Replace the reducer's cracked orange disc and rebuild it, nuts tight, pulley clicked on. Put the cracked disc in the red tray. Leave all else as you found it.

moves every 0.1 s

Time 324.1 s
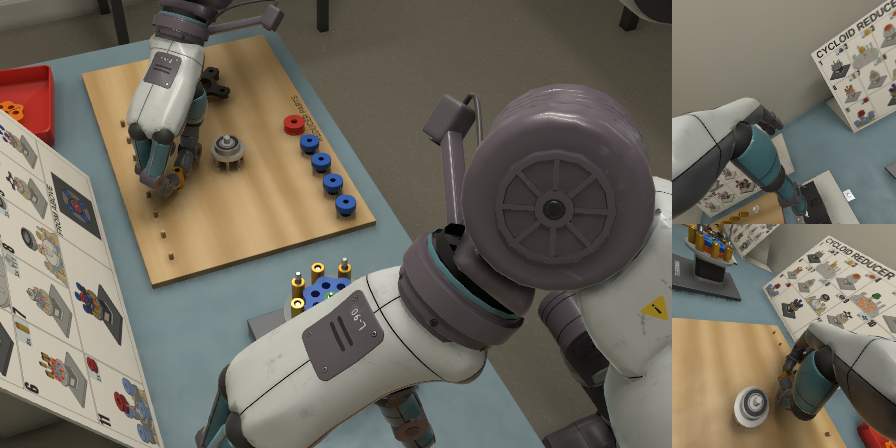C546 R451680441496599490462489408000t524544633i527572635m509554580e511603570 L497624314501600500593500538119t522514652i530370654m506370654e608626274

R500491500
R500482500
R501475499
R506469493500504500500e502488500
R512467485500509499500e499487497
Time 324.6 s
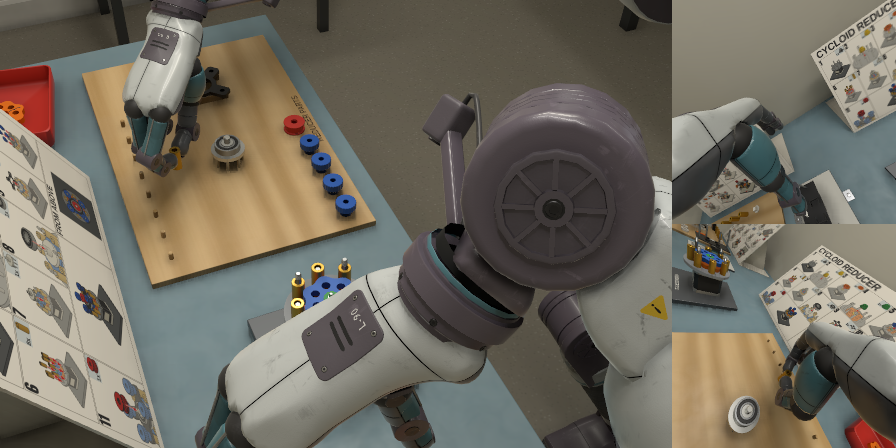C546 R452670441496599490460489409000t524544633i527572635m509555579e513601571 L497624314501600500593499538119t522514652i530370654m506370654e608626274

R520471476501514500500e494494493
R526480470501518500500e488505489
R530483465500521500500e481507480
R533481461500523500500e474499470
R535480459500525501500e469487458
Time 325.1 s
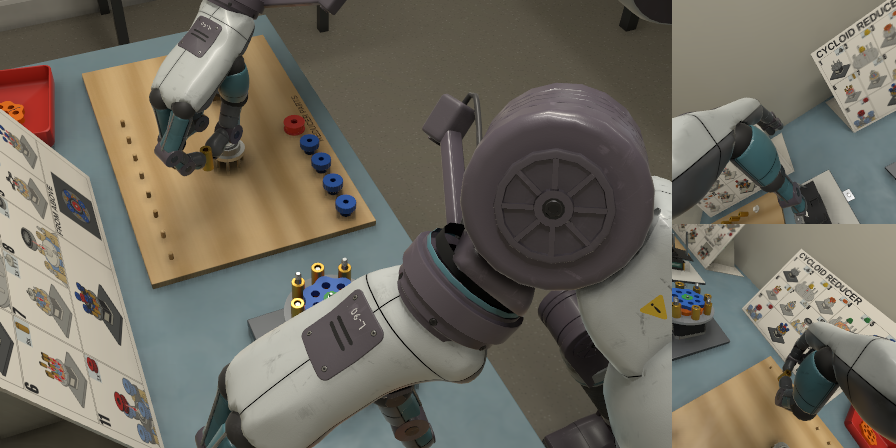C546 R465658425494600492432490427000t524544633i527572635m509555579e505600562 L497624314501600500593499538119t522514652i530370654m506370654e608626274

R537479457500526501500e465477445
R537482457501526501500e464467433
R536486457501526500500e466463422
R536491457501526500500e469467414
R537496458502525500500e474474407
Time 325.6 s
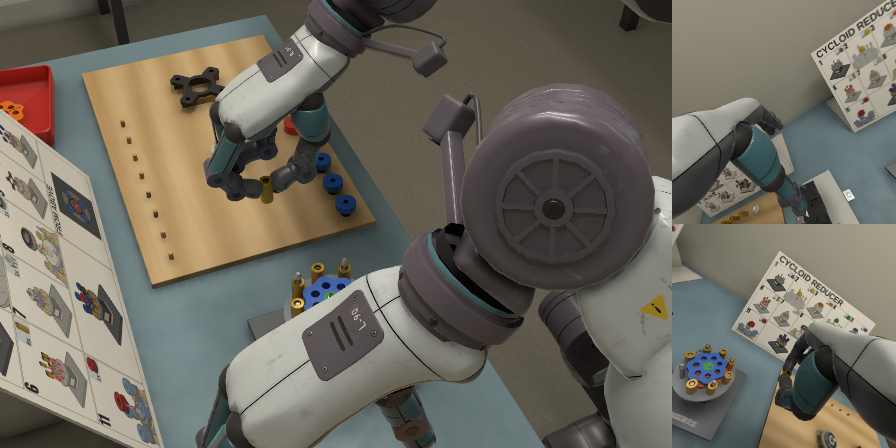C546 R484650404491599495407489466000t524544633i527572635m509555579e488586528 L497624314501600500593499538119t522514652i530370654m506370654e608626274

R536498458502525501500e481476402
R536501459502525500500e489482400
R535500459502524500500e497484403
R532501464502522500500e507476414
R527503470502518500500e516466429
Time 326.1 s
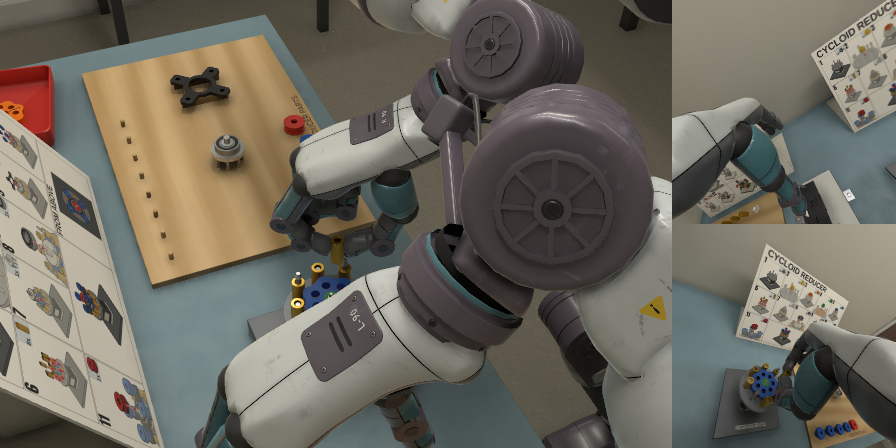C546 R502650383489599500401489508000t524544633i527572635m509555579e484576481 L497624314501600500593499538119t522514652i530370654m506370654e608626274

R517506481502512500500e515473453
R508509491501506500500e510485474
R502508498e504494490
hold
hold
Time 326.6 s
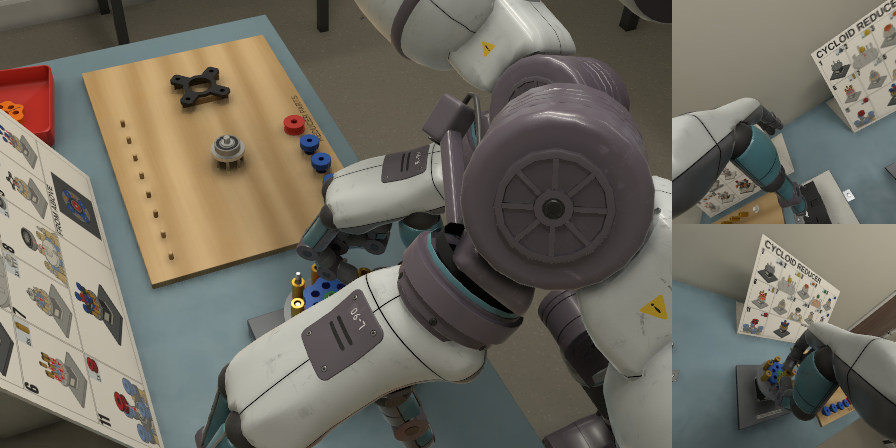C546 R507653378489599502403489520000t524544633i527572635m509555579e489568467 L497624314501600500593499538119t522514652i530370654m506370654e608626274

hold
R501503500500501499500
R501506501
R500509502
R500510501499500498500
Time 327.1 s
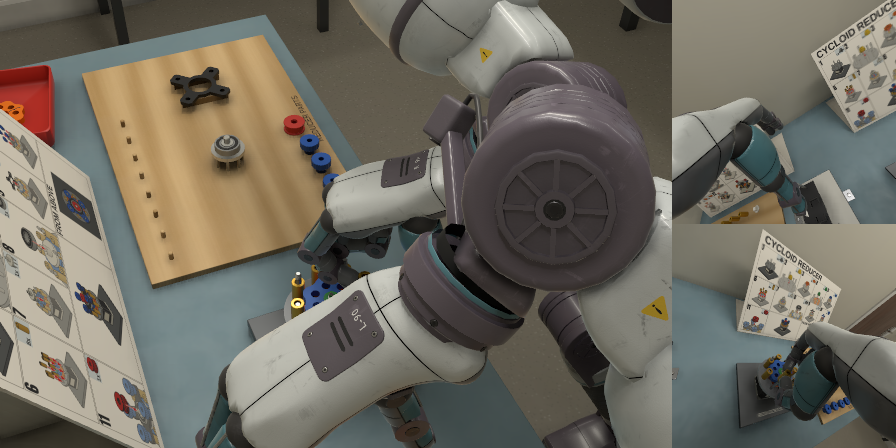C546 R507655378490599502403490520000t524544633i527572635m509555579e488569467 L497624314501600500593500538119t522514652i530370654m506370654e608626274

R500513501498500497500
R499514500498500496500
R499514500
R500511500t501504499i501497499m500501500
R500507500t500501500i500499500
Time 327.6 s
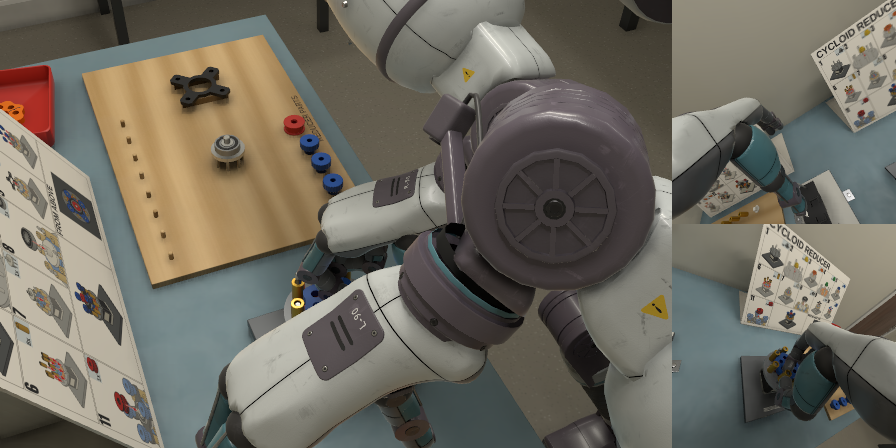C546 R507661378494600500402494521000t525544633i527571635m509555579e486575468 L497624314501600500593500538119t522514652i530370654m506370654e608626274

R500502500t500500499i500501500m500499500
Rt500500499m500499500
Rt500500499i500502500
Rt500499500
Rt500498500i499503500
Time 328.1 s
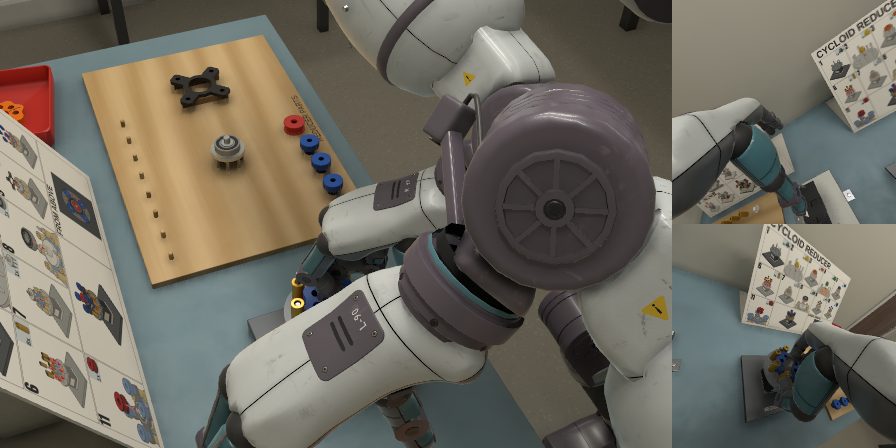C546 R507662378494600500402494520001t524542633i527573635m509554579e486575468 L497624314501600500593500538119t522514652i530370654m506370654e608626274

Rt500497500i499503500
Rt500498500i499503500
Rt500499500
Rt500501500
hold
hold
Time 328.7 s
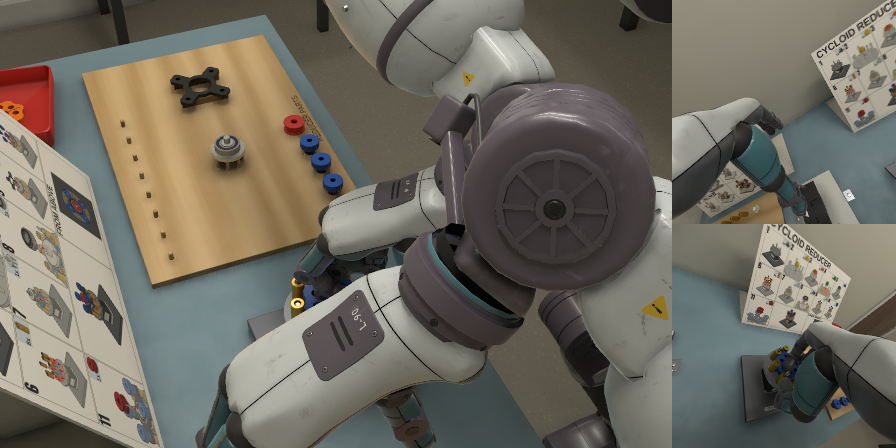C546 R507662378494600500402494520004t524540633i527576634m509554579e486575468 L497624314501600500593500538119t522514652i530370654m506370654e608626274

R500492500e502493502
R499484502500499500500e503489507
R495476510500494500500i500500501m500500504e503485523
R489475520500488500500t500499501i500501501m500500507e502483543
R482482532500481500500m500501509e503482565
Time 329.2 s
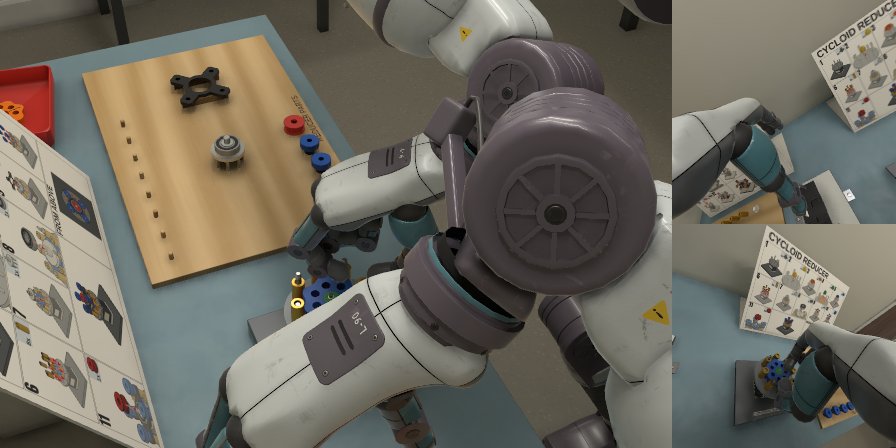C546 R505653382494600500401494512004t524541633i526577635m509554583e487569477 L497624314501600500593499538119t522514652i530370654m506370654e608626274

R478493541500475500500m500500508e503495582
R477500544499473500500t500499500m500500506e504510592
R476501543499473500500m500500504e508519595
R476501542499473500500e515525595
R477504543499473500500e522531594
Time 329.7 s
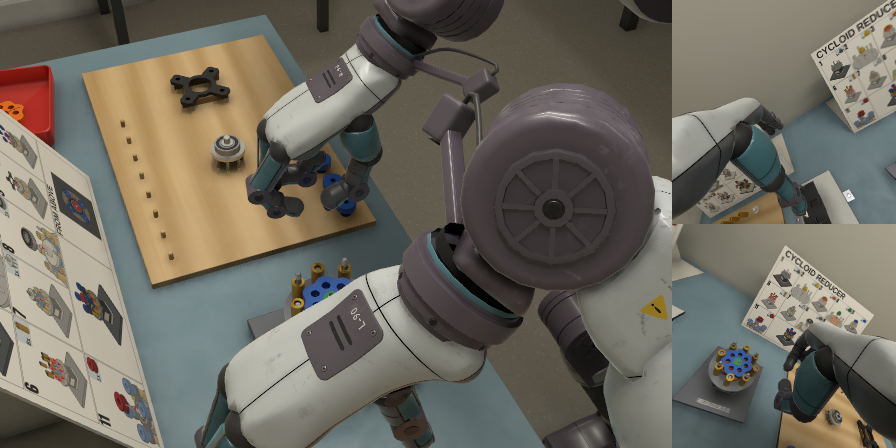C546 R493652403494600498406493466006t524539633i527577635m509555592e491573522 L497624314500600500593500538119t522514652i530370654m506370654e608626274

R478508543499473500500e528534590
R477512543499472500500e534535583
R476515543499472500500e537537573
R476518543499473500500e538536564
R477518541499475499500e536531553
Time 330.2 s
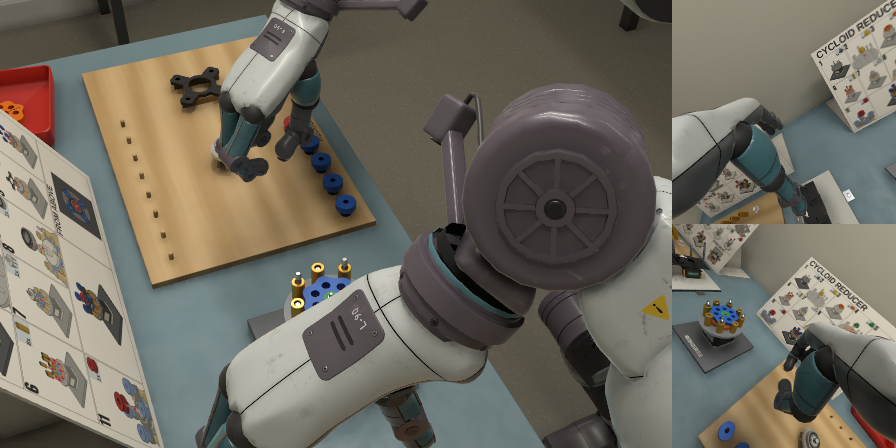C546 R481658425495600495434493425006t524539633i527577635m509555592e507590562 L497624314500600500593500538119t522514652i530370654m506370654e608626274

R479517537499476499500e531523540
R480516534499478499500e525523530
R481516533499479500500e521526525
R481517534499479499500e517528520
R481515533499479500500e512522513
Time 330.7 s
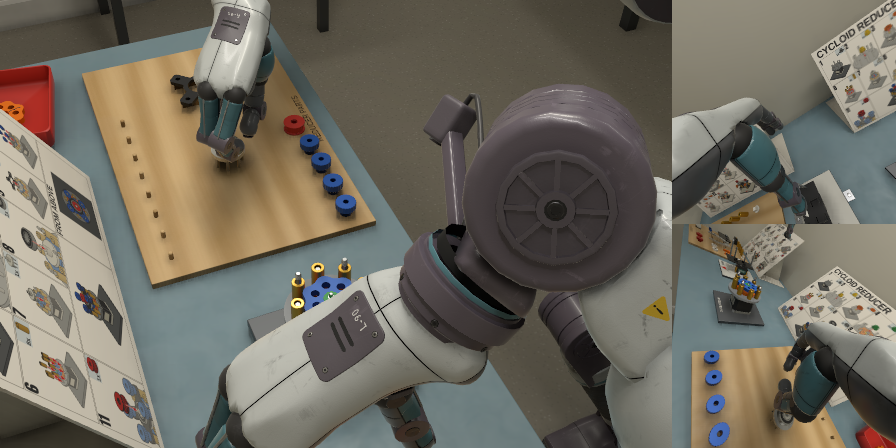C546 R472665441497600492465492407006t524539633i527577635m509555592e520603578 L497624314501600500593500538119t522514652i530370654m506370654e608626274

R484513528499482500500e509516508
R488509521500486500500e504511504 Le500501500
R493506512500491499500
hold
R500501501
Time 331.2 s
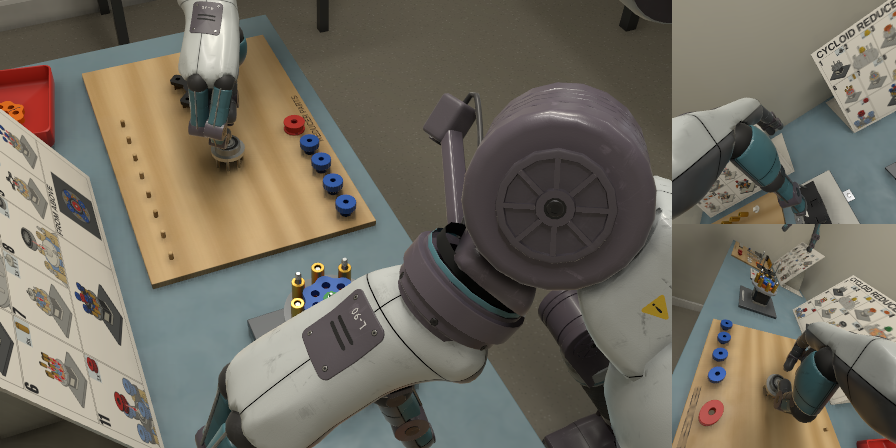C546 R466670452499600490490490401006t524539633i527577635m509555592e522609580 L497624314501600500593500538119t522514652i530370654m506370654e608626274

R500500500501500500500
hold
R500504499501497500500
R500509499500494500500
R500511499500495500500
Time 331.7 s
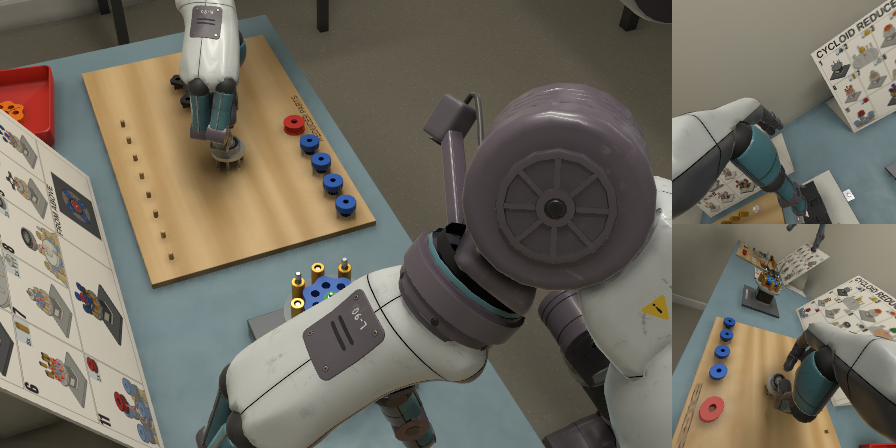C546 R466672452500600491494491401006t524539633i527577635m509555592e521609579 L497624314501600500593500538119t522514652i530370654m506370654e608626274

R500510500
R500506500
hold
hold
Rt500503500i500497500
Rt500505500i500495500
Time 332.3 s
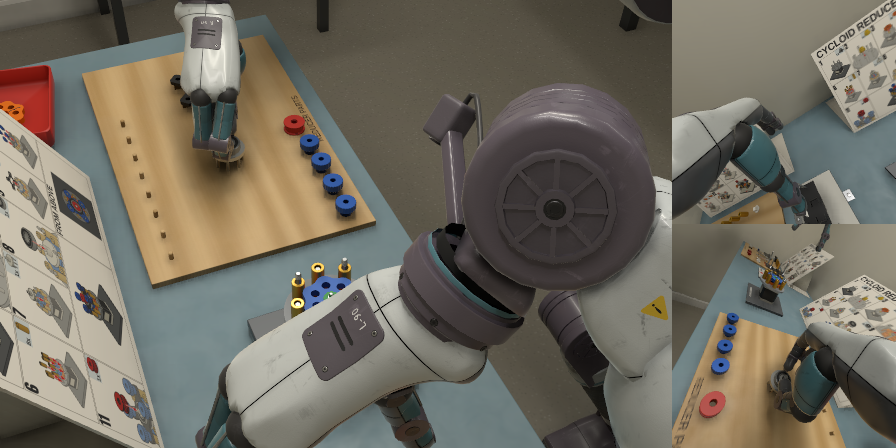C546 R466675452500600491496491400006t524540633i526577635m509555592e520610579 L497624314501600500593500538119t522514652i530370654m506370654e608626274

hold
Rt500503500i501495500
Rt500503500i501495500
Rt500503500i501495500
Rt500499500i500495500
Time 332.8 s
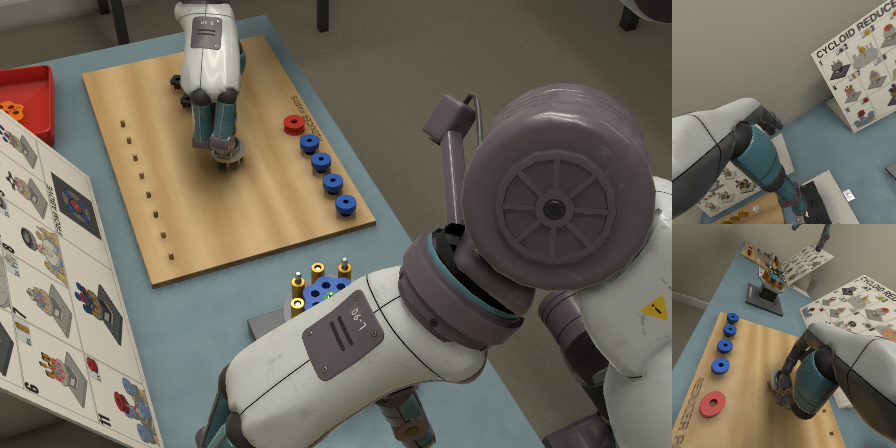C546 R466675452500600491496491400000t524545633i528569636m509555592e520610579 L497624314501600500593500538119t522514652i530370654m506370654e608626274

Rt500502498i500497498
Rt501506496i501494496m500500496
Rt502511494i502492494
Rm500500496
Rt502511495i502491495m500500496
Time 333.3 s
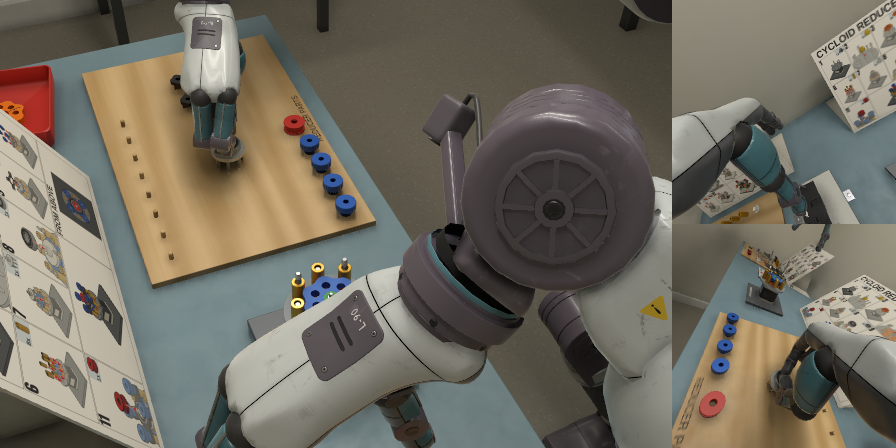C546 R466675452500600491496491400000t524545632i528568635m509555588e520610579 L497624314501600500593499538119t522514652i530370654m506370654e608626274

Rm500500496
Rt501510496m500500496
Rt500507497i500494497m500500496
Rt500506498i500495498m500500496
Rt501506498m500500496
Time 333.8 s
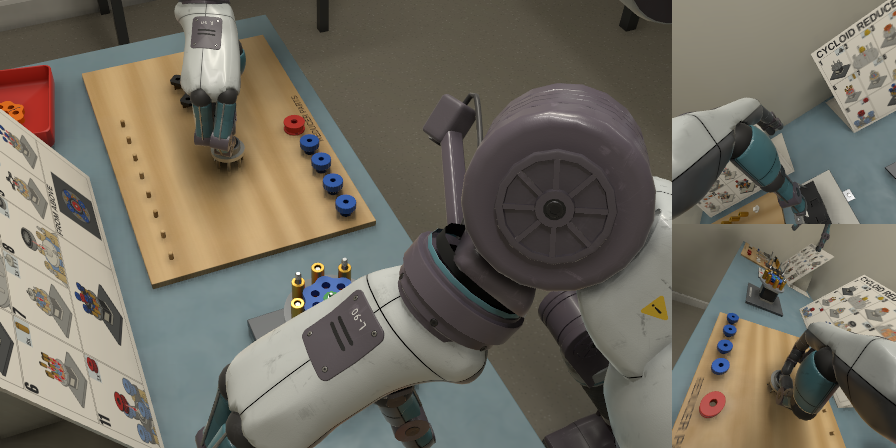C546 R466675452500600491496491400000t524545633i527568635m509555582e520610579 L497624314501600500593500538119t522514652i530370654m506370654e608626274

R500499500i501495497m500501497
R500497500
R500496500
R500495500
R500495500t501507497i501493497
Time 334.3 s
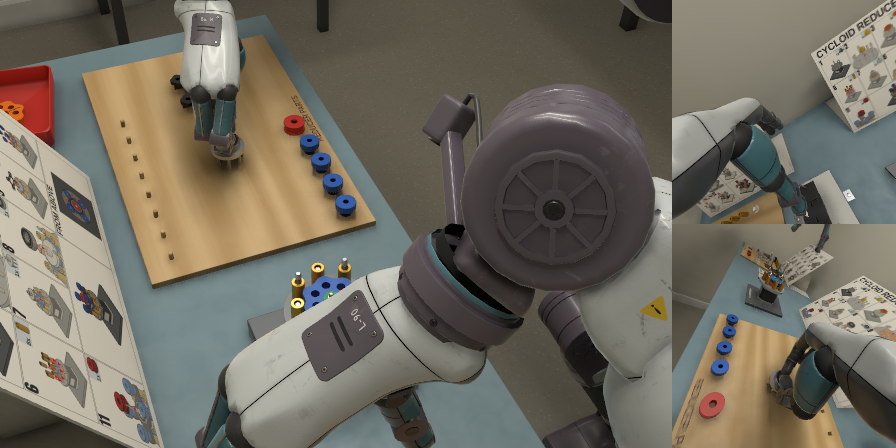C546 R466673452500600491496491400000t524546633i527568635m509556579e520609579 L497624314501600500593499538119t522514652i530370654m506370654e608626274

hold
Rt502508496i502492496
Rt502509496
Rt502510495i502491494
R500498500t502511495i501490494
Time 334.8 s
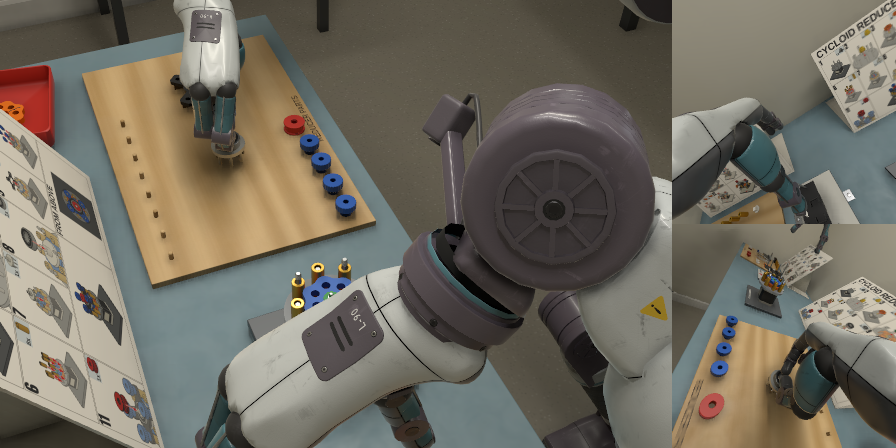C546 R466672452500600491496491400000t524546633i528568636m509556579e521609579 L497624314501600500593499538119t522514652i530370654m506370654e608626274

R500494500t502512495i501489494
R500488500
R500482499t502512494
R502479494
R507478484500501500500e493490494
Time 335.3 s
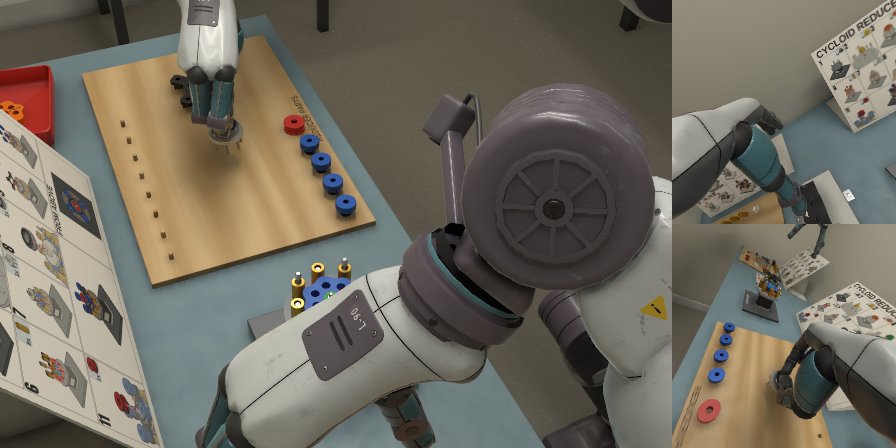C546 R466666451500600491496491400000t524546634i527568636m509556579e520608579 L497624314501600500593500538119t522514652i530370654m506370654e608626274

R512479473500502500500e488488489
R516479464500503500500e484486483
R518481460500503500500e481487481
R519480458500503500500e480485479
R519479458500503500500e479481475
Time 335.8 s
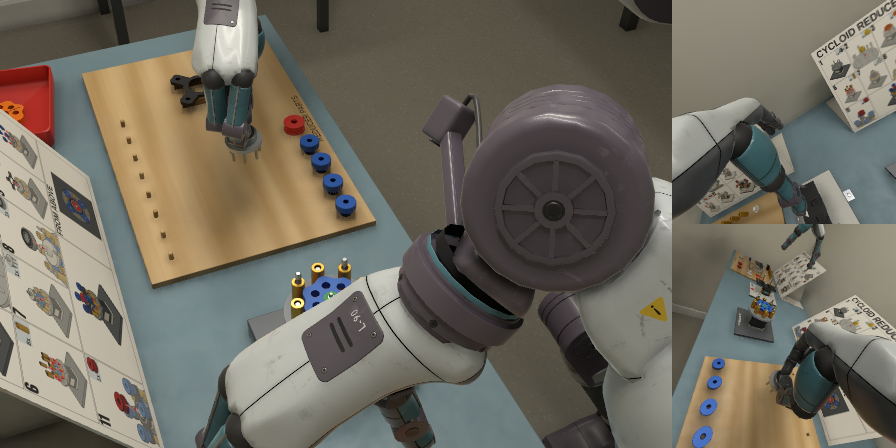C546 R473656436499600492492491401000t524546634i527568636m509556579e512601570 L497624314501600500593499538119t522514652i530370654m506370654e608626274

R519480458499504500500e480480474
R519480457499504500500
R519482457499503500500
R520485456499503501500e480479467
R520490456499504501500e480479462
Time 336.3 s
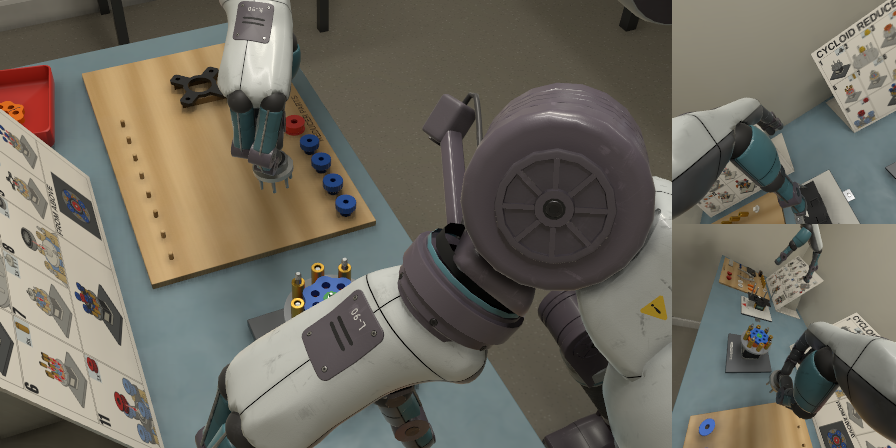C546 R484646411499600491485491402000t524546634i527568636m509556579e501590554 L497624314501600500593499538119t522514652i530370654m506370654e608626274

R521493455500504500500e480479460
R521497454499504500500e480483456
R520500455499503500500e482484457
R519500457499503501500e484486457
R516503463499503501500e487489461
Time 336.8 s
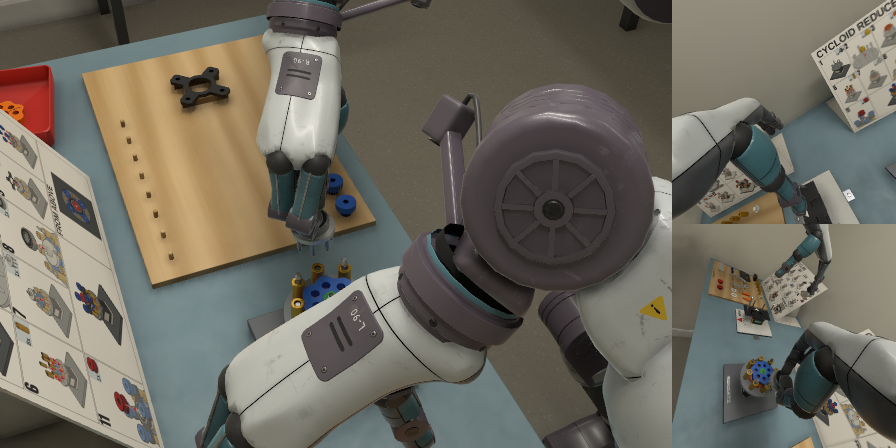C546 R494644390499600491479491403000t524546634i527568636m509556579e491581532 L497624314501600500593499538119t522514652i530370654m506370654e608626274

R512510473e490496471
R507515485499502500500
R503516494
R501512499
R500506501
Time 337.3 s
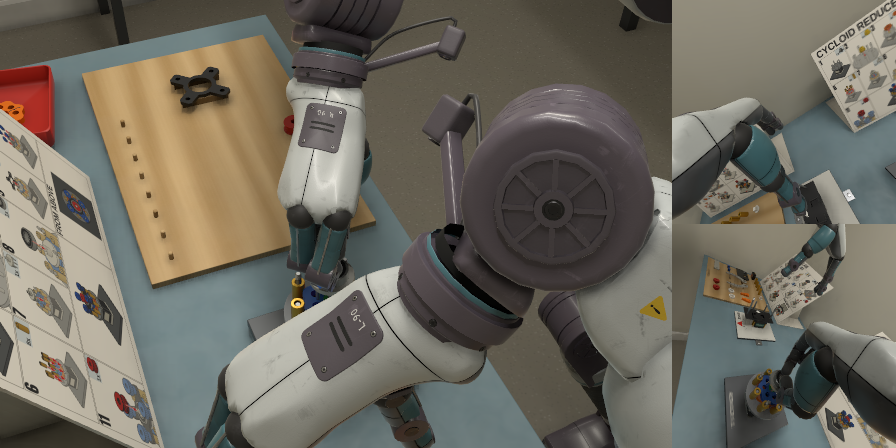C546 R499650380498600491475490404000t524546634i527568636m509556579e488581522 L497624314501600500593499538119t522514652i530370654m506370654e608626274

R500502501
hold
hold
R500503500500501502500
R500506500501502503500
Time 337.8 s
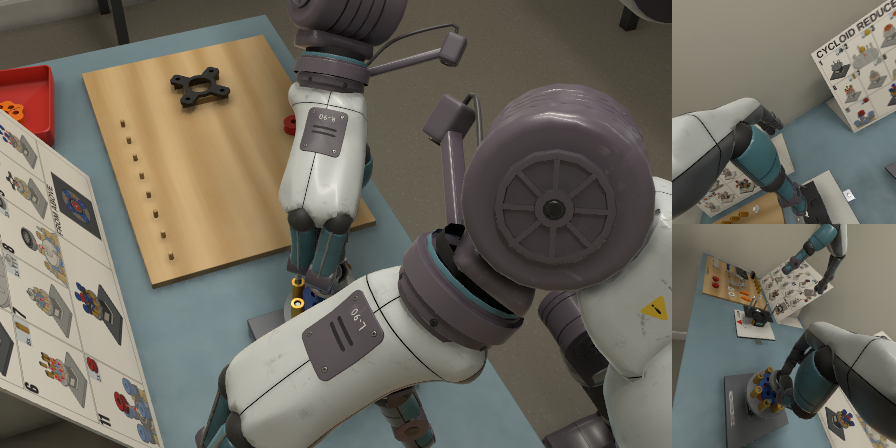C546 R498651380497599490475490404000t524546634i527568636m509556579e488582523 L497624314501600500593500538119t522514652i530370654m506370654e608626274

R500508500
R500507500500500501500
R500506501500499501500
R500504501
R500504501500499500500
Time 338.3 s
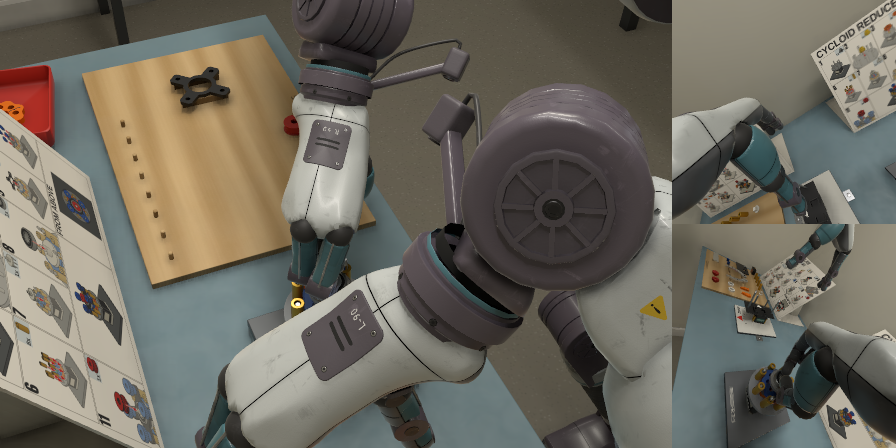C546 R498655380494599491475490404000t524546634i527568636m509556579e487584522 L497624314501600500593500538119t522514652i530370654m506370654e608626274

R500505500e500500500
R500506500
R500505500t502509496i502491495
R500503500t501503499i501497499
Rt500499500i500501500
